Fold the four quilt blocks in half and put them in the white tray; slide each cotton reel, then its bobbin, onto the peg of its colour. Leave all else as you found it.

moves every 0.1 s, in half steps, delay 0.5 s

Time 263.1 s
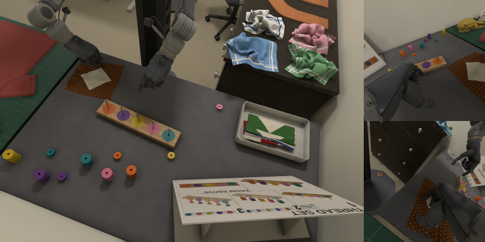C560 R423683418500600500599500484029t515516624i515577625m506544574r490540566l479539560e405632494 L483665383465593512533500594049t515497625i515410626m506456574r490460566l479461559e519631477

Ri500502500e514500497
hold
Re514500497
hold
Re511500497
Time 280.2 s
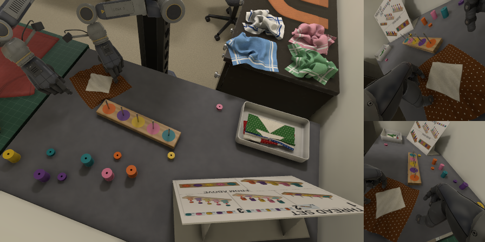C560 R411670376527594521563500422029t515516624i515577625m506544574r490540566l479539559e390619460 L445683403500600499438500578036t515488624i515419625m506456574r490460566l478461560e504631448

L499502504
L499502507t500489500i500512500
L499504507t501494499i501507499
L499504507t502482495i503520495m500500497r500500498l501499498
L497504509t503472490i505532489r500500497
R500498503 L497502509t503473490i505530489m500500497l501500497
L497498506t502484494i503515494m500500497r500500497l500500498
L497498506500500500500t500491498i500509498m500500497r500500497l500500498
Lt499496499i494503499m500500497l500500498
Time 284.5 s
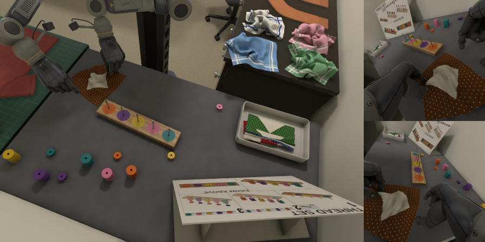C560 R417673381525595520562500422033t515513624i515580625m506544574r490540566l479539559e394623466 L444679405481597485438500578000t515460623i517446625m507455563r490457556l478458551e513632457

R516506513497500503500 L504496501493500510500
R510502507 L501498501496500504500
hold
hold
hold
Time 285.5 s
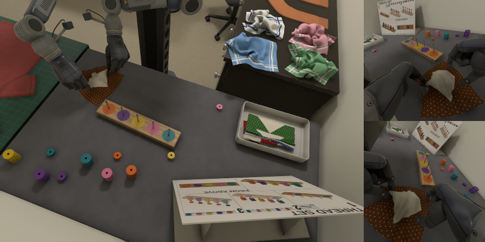C560 R425676386520597516562500422033t515513624i515580625m506544574r490540566l479539559e398627473 L445677405464588471438500578000t515460623i516446625m507455563r490457556l478458551e521632465

R507516504
R507518504
R506518503
R504516501
R503512500
R503508500
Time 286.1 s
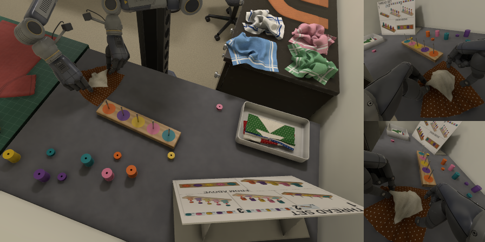C560 R425679387523596518562500422037t515511624i515583625m506544574r490540566l479539559e398627473 L445677405464588471438500578000t515460623i516446625m507455563r490457556l478458551e521632465

hold
R501504504
hold
hold
Rt499506500i500495500
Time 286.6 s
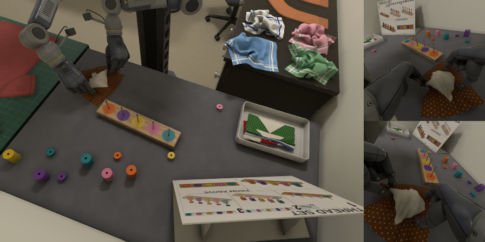C560 R426683387523596518562499422038t515510624i515583625m506544574r490540566l479539559e398627473 L445677405464588471438500578000t515460623i516446625m507455563r490457556l478458551e521632465

R500502506t500513500i500488500
R499502507i500488500
R499504507t500512500i501488500
R499504507t499510500i500495500
R499504507t499507500
R499504507t500513497i501488497m500500499r500500499l500500499
R499504507t502525493i504475492m500500497r500500497l500500497
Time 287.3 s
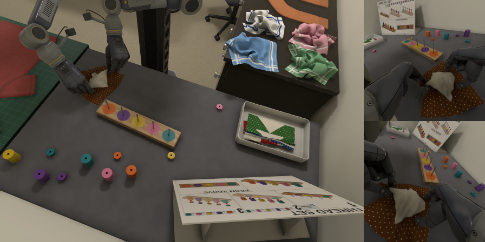C560 R426683387523596518562500422029t515515625i515575625m506544574r490540566l479539559e398627473 L445677405464588471438500578000t515460623i516446625m507455563r490457556l478458551e521632465

R500504506t503533488i506468487
Rt502523492i504479491m500500497r500500497l501501497
R500498503t500511497i501490497m500500497r500500497l501501498
R499498504t500504499i501497500m500500497l501501498
Rt499497501i499504502m500500497r500500497l500500498
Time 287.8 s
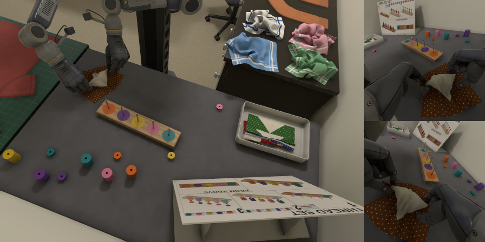C560 R425683389523596518562500422004t516531623i517556623m507544573r490540565l479539558e399628474 L445677405464588471438500578000t515460623i516446625m507455563r490457556l478458551e521632465

Rt499497501i499504502m500500497l500500498
Ri499503502m500500497r499501498
Rm500500499
Rm500500501r500501501l500500501
Rm500500502r500501502
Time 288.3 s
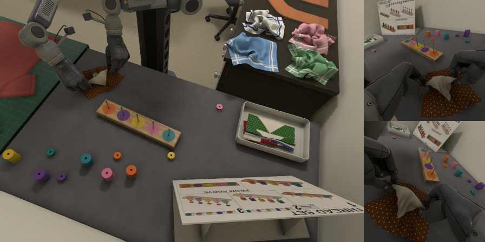C560 R425683389523596518562499422000t516536622i517551622m507544568r491540561l479540555e399628475 L445677405464588471438500578000t515460623i516446625m507455563r490457556l478458551e521632465

Rt500499501i500499500m500500503r500500503l500500502
Rt500504499i501494498
Rt501511497i502488495m499500500r500500499l501500500
Rt501518494i503483492m500500497r500501497l500501498
Rt501518493i503483492
Rt502521492i504480490m500500497r500501497l500501498
Rt502523490i503477488m500500497l500501498
Rt502525489i504476487m500501498r500501498
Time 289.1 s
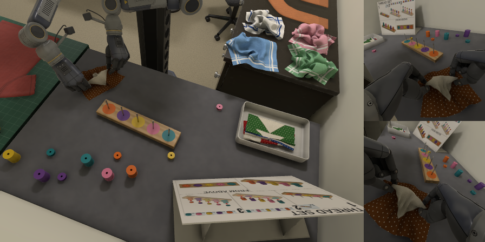C560 R424683389523596518562500422000t516536623i517552624m507544569r490541561l478540555e399628475 L445677405464588471438500578000t515460623i516446625m507455563r490457556l478458551e521632465

Rt503527487i505473485m500501498
hold
Rt503528487
Ri505472485
hold
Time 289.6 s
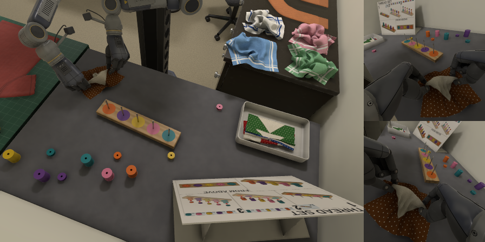C560 R424683389523596518562500422000t516537623i517551624m506544565r490542557l478542552e399628475 L445677405464588471438500578000t515460623i516446625m507455563r490457556l478458551e521632465

Rt503529486i505472484
R501490501501500499500t503531486i506472484r499501499 L501496501
R501476501503500497500 L500492503501500499500
R499460499503500497500t503528488i505474486l500500499 L500484503503500497500
R496452499504500496500t502521492i504481491m500500499 L500476503504500496500
R496448499506500494500t501515495i503487495r500500499 L501468504507500493500
R497446497506500494500 L501460504507500490500
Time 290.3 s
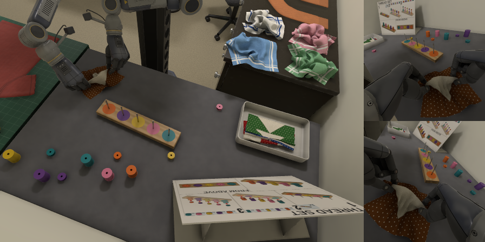C560 R424683389523596518562499422000t516536623i517549624m506545563r490543557l478542551e399628475 L445677405464588471438500578000t515460623i516446625m507455563r490457556l478458551e521632465

R499448499504500496500 L500454503504500493500
R499448501504502496500i494490495m500500501 L501452501504502496500
R500448506503508497500 L506450500503506497500
R500450511500512500500i496490495e497502514 L510450501501512499500
R500450517500520500500t508509498e503508525 L514452500500520500500
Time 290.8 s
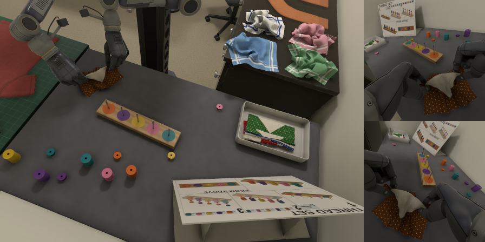C560 R424673389526594521563500422000t516536624i519549625m506545562r489543556l478542551e397627473 L445672405467591474438500578000t515460623i516446625m507455563r490457556l478458551e519632463

R502452518500526500500i502486494 L517454497499526501500
R503462517500524500500t508511497i500486494 L514462497499524501500
R503474514500516500500t507514495i499483492r500500501 L511472497499518499500
R500486508500508500500t507512496i500483493 L507484499
Rt509510497i503486494
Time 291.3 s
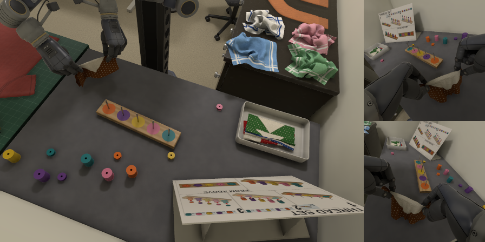C560 R423659389530593522558500419000t507542621i517549625m506545563r490543555l478542550e396626473 L446659405470593479441500581000t515460623i516446625m507455563r490457556l478458551e518632461

Rt509512497i502485493
Ri502486494
hold
Rt509513496
hold
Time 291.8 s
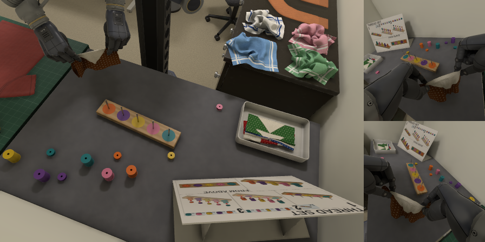C560 R424650393533593516543500410000t508542622i518549625m506545563r490543556l478542550e399629479 L449650405467593484457500590000t515460623i516447625m507455563r490457556l478458551e522632467

R504500501 L500500503
hold
hold
hold
hold
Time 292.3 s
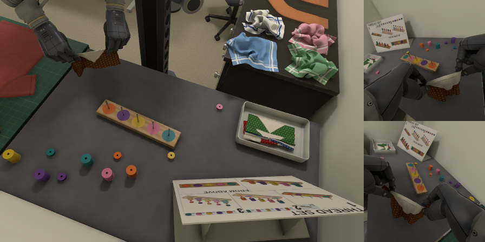C560 R424650393534593516543500410000t507541623i517547624m506545563r490543556l478542550e399629479 L449650405467593484457500590000t515460623i516447625m507455563r490457556l478458551e522632467

hold
hold
hold
Rt509512497i502488495 Lt503474488i505526487
Rt509510498i502489496 Lt503477490i505523489
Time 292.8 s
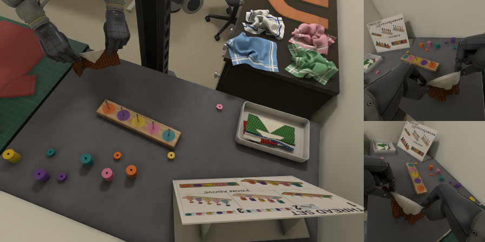C560 R424650393533593516543500410000t507541623i517547624m506545563r490543556l478542550e399629479 L449650405467593484456500590000t515460623i516447625m507455563r490457556l478458551e522632467

Rt509509498i501490496 Lt502479491i504521490
Ri499491496 Lt502480492i504519491e497500511
Rt508508498i500492496 Lt502481493i504518492
Lt502482493i503517492
L500500503i503517493e496498516
Ri501493497 Lt502483493e493498521
Rt508507499 Lt501484494i497515493
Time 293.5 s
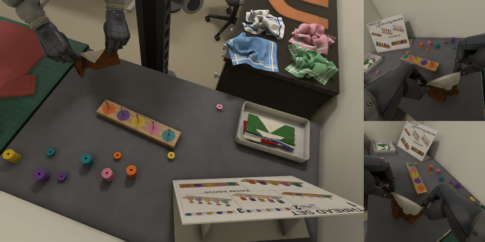C560 R424650393534593516543500410000t508541623i519547624m506545563r490543556l478542550e399629479 L449650405467593484457500590000t515461624i516447625m507455563r490457556l478458551e522632466

Rl501500501 Lt503487495i495511494e493500518
Li497512494
Lt509489496e486496531
Le480494543
Rm500500501 Le475492548
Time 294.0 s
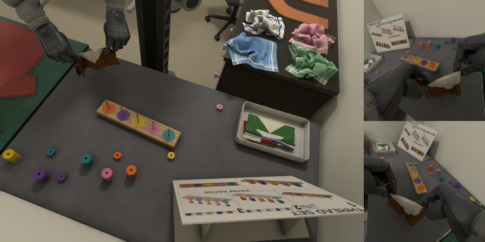C560 R424650393534593516543500410000t507541623i519547624m506545563r490543556l478542550e399629479 L449651405467593484456500590000t512456622i522450624m507455563r490457556l478458551e520631471

Le472488551
Le466482557
Rl500499500 Le461476560
R500498503500502500500 L504500501499502501500e464476554
R504498507500508500500 L510498499499508501500e487486533
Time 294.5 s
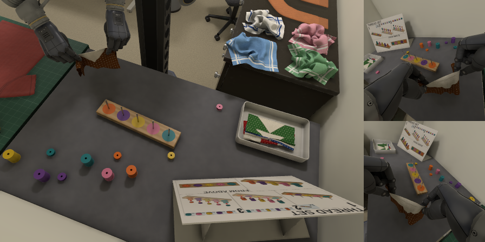C560 R424651393533593516543500410000t507542623i519547624m506545563r490543556l478542551e399629479 L449651405467593484456500590000t509456622i519448625m507455563r490457556l478458551e517631477

R511496511500516500500 L518496496500514500500
R518494515500522500500 L524494493501520501500
R523494517500526500500 L528494489501524501500
R524494518500528500500 L531494489500526500500
R523494517500526500500 L528494489500526500500
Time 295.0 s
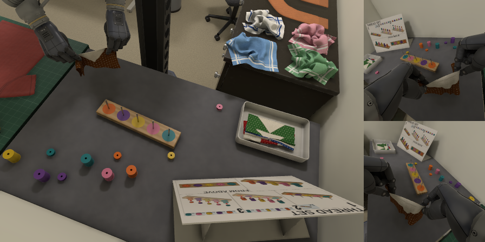C560 R424650393534593516542500409000t507542623i519547624m506545564r490543556l478541551e399629479 L449651405466593484458500591000t509456622i519448625m507455563r490457556l478458551e508626492

R521494515500526500500 L528494489500526500500
R523496514500526500500 L530496487497526500500
R526496511499524501500 L528496489497524500500
R527496510499522501500 L528496489500524500500
R527496510500522500500 L528496486500526500500
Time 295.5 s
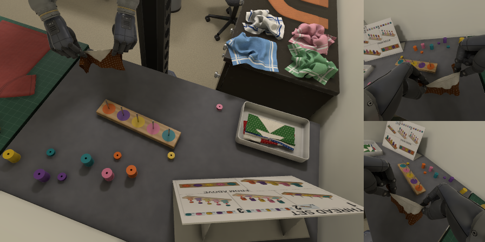C560 R429649396537593508521500402000t507542623i519547624m506545564r490543556l478541551e406632488 L455649402463593492478499597000t508456622i519448625m507455563r490457556l478458551e511625494

R526498508500520500500 L527498484499526499500
R527498507500520500500 L527498484500526497500
R527498507501520499500 L525498486500526497500
R530498507501520499500 L525496483500528497500
R530498504501520499500 L524498481500528494500
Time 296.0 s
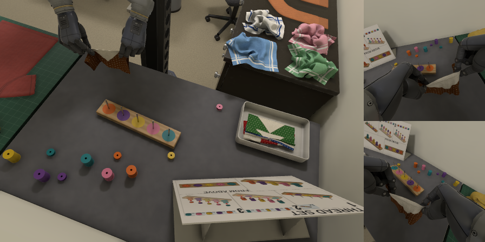C560 R435648399537593499498500400000t508541623i519547624m506545564r490543556l478541551e412632496 L463648399462593501501500600000t508455621i519449625m507455563r490457556l478458551e513625494

R531498503500520497500t508507498 L523498480500526494500
R531498503500518497500 L523498480500526494500
R534498503501518499500 L524498479500526494500t508490497
R535498501501518499500 L524496479500526494500
R535498498500516497500 L524496476499526493500
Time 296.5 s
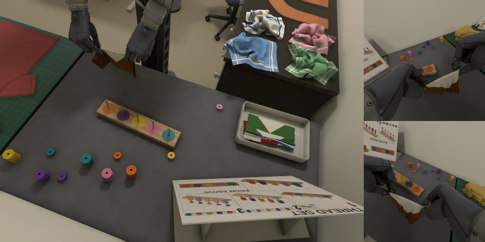C560 R443648400537593493479501402000t508541623i519547624m506545564r490543556l478541551e414632500 L470648394466593510526500596000t508455621i519449624m507455563r490457556l478458551e513629485

R535498496500514497500 L525498474499524493500
R535500496501514499500 L527498476497522494500
R537498494501512499500 L530498476497522494500
R540498491500510497500 L531498474497522494500
R541498487500510497500 L532498473497520494500
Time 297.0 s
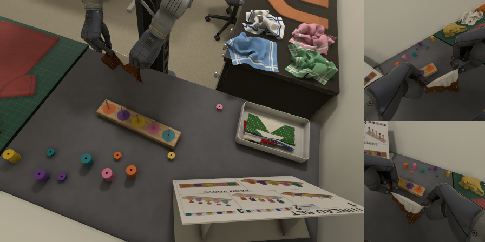C560 R452648400537592487462502408000t508541623i519547624m506545564r490543556l478541551e412632497 L476648388474595517549498587000t508455621i519449624m507455563r490457556l478458551e514632471

R542498486501510496500 L534498472494518494500
R544498484500510497500 L537498472494518494500
R545500483500510497500t507509498i500491497 L538498470496520496500
R547498481500508497500t508511497i501489496e512480436 L539498469497520494500
R549498479500508497500t508513496i502488494m500500499 L539498466496518493500
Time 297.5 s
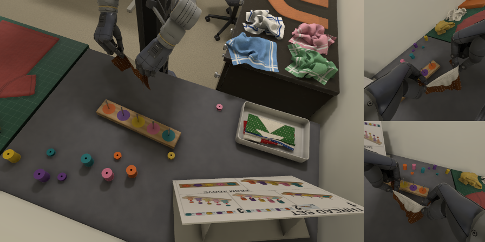C560 R462647397537591483452503413000t508540623i519547624m506545564r490543556l478541551e409632486 L484647381483597519566497575000t508455621i519449624m507455563r490457556l478458551e516632458

R551498477501508499500t508515495i502486493l501501500 L541498464494516494500
R552498476503508497500t507517494i501484492 L544496464496516496500
R554498474501506496500t509517494 L545496463496516496500
R555498470500506497500 L546498462494516494500
R556498469500506497500i502483492r500500499 L548498460494516494500
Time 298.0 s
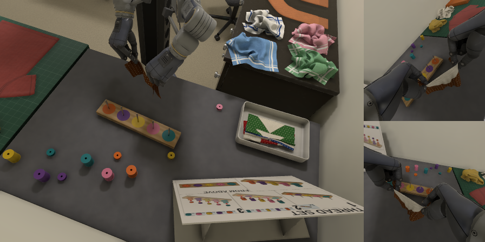C560 R475647391538590480444505417000t509540624i520547624m506545564r490543556l478541551e411628470 L495647372492598518579495562000t508455621i519449624m507455563r490457556l478458551e520631446

R558498467500506497500 L549496459494516494500
R559500466500504497500 L551496457494516494500
R561500464500504497500t508518494 L552498459494516494500
R556498466500502497500 L548498460494514494500
R544498473500500497500 L538498470496510496500
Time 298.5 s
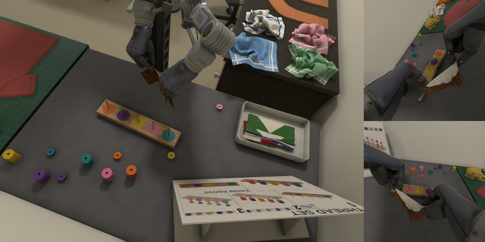C560 R490647382538590478438507422000t509540624i519547624m506545563r490543556l478542551e421621455 L507647361498599515587494549000t508455621i519449624m507455563r490457556l478458551e525626434

R528500483500500497500 L524496481497506497500
R511500494 L510496493
hold
hold
hold
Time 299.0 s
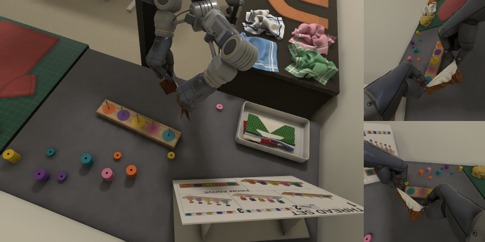C560 R507647372539589476435508424000t508540624i518547624m506545563r490543556l478542551e436610446 L521647349504599510593492537000t508454621i519449624m507455563r490457556l478458551e532619422

L499500501
hold
hold
hold
B503501506
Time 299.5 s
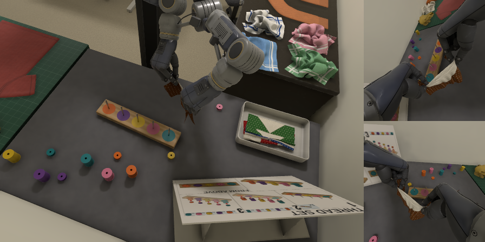C560 R509647370540588476435509424000t508540624i518547624m506545563r490543556l478542551e440607445 L523647347505599509593492535000t508454621i519449624m507455563r490457556l478458551e533617419

B509503517
B515506530
B520509541
B525511551
B530512560
B533514568
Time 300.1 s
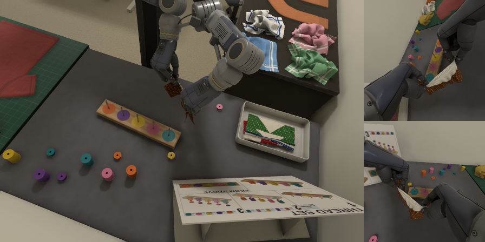C560 R510647370540588476436509424000t508540624i518547624m506545563r490543556l478542551e440607444 L524647347505599509593492536000t508454621i519449624m507455563r490457556l478458551e534617419

B535516573
B536516575
B537516576
B536516576
B535516573
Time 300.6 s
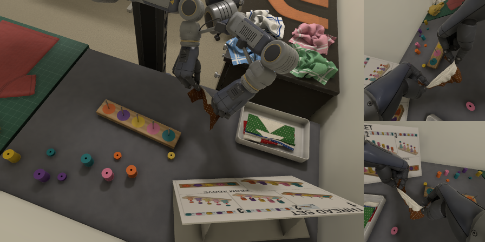C560 R532647365543589483449509414000t508541624i518547624m506545563r490543556l478542551e450607427 L550647345504599510586492550000t508455621i519449624m507455563r490457556l478458551e547616418

B533515567
B529513560
B525511552
B520508543
B515506531
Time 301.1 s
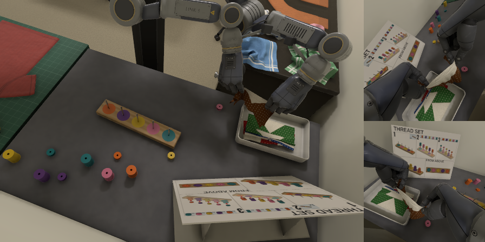C560 R570647366546589496475509404000t508541623i518547624m506545563r490543556l478542551e474607403 L593647352501599511568492573000t508455621i519449624m507455563r490457556l478458551e569617421

B509503519
hold
hold
B500500500
hold
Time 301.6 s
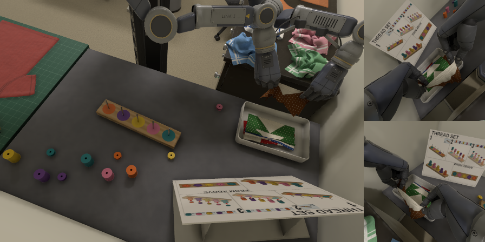C560 R600647376546589507498509400000t508542623i518547624m506545563r490543556l478542551e499607389 L625647367498599511550492586000t508455622i519449624m507455563r490457556l478458551e587617429

R500500500
hold
hold
hold
R494502503 L494500503
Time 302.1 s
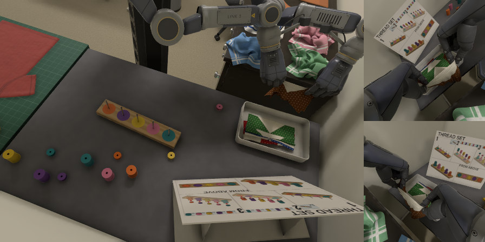C560 R601647377546588508500509400000t508542623i518547624m506545563r490543556l478542551e500607388 L627647369498599511548492587000t508455622i519449624m507455563r490457556l478458551e588617430

R496514501e503516500 L497514503e501516499
R497532500e503534500 L499532501e503534497
R497546500t509515495i502484493e501544501 L500546500e501542499
R499550501t509516494i503483492e501542501 L499552499e500542500
R497546503e501542501 L497548500e500542500
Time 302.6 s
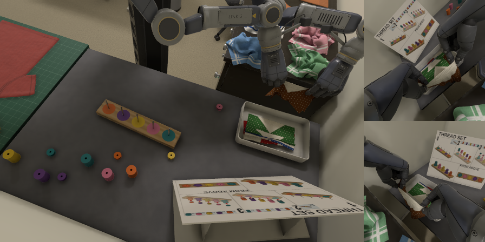C560 R602647377546589508500509400000t508542623i518547624m506545563r490543556l478542551e501607388 L628647368498599511548492587000t508455622i519449624m507455563r490457556l478458551e588617430

R496542501t509517494i503483492e500542500 L497542503e501540499
R496534501e501538499 L497532503e504538499
R496520501e503532497 L499518501e506530497
L499504501
Rt509512497i502488495
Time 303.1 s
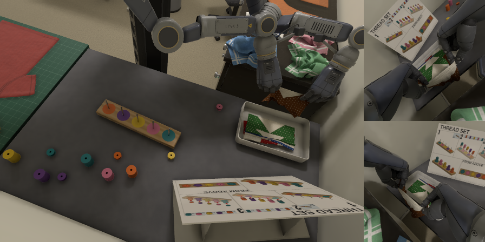C560 R602657377546589508500509400000t507542623i518547624m506545563r490543556l478542551e500615388 L628657368498599511548492587000t508455622i519449624m507455563r490457556l478458551e588625430

Rt509514496i502487494
Rt509515495i503485493
Rt509517494i503483492
hold
hold
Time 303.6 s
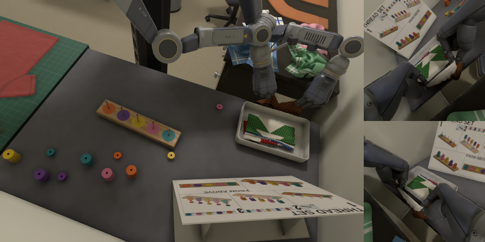C560 R602665377546589508500509400000t507542623i518547624m506545563r490543556l478542551e501624388 L628665369498599511548492587000t508455622i519449624m507455563r490457556l478458551e588634430

hold
R493498493 L496498493
R490498484 L491500483
R487502476 L490502473
R486502469 L489502469
R484504468499498499500 L489502469
R483504466 L487504468
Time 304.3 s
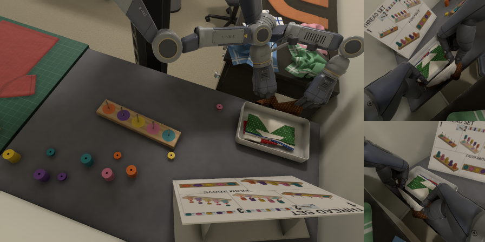C560 R602665377546589508500509400000t507542623i518547624m506545563r490543556l478542551e501624388 L627665369498599511548492587000t508455622i519449624m507455563r490457556l478458551e588634430

R481506468 L487506468500498500500
R484506468 L487504468
R484508468 L487506468
R483508469 L487508468
R483510469501500499500 L487510470
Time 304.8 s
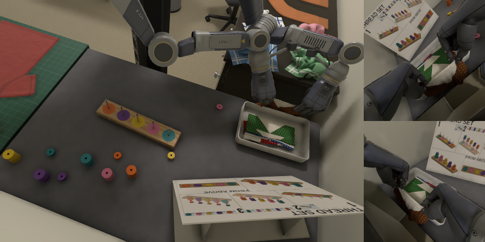C560 R600665370546588508501509400000t507542623i518547624m506545563r490543556l478542551e497626385 L625665362498599511548492587000t508455622i519449624m507455563r490457556l478458551e588633426

R483512469 L486510469
R483512469 L486510469
R484512470500500497500 L487512470
R486516469 L490514470
R486518472 L489518472
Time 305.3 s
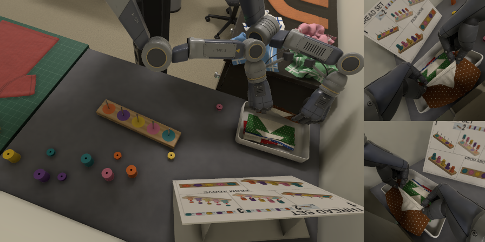C560 R596668361546588508501508400000t507542623i518547624m506545563r490543556l478542551e493628382 L622668353497599511547491588000t508455622i519449624m507455563r490457556l478458551e588631422

R484522473 L490520476
R486524477 L490522479
R490520484 L494520486
R493516490 L497514492
L497506497
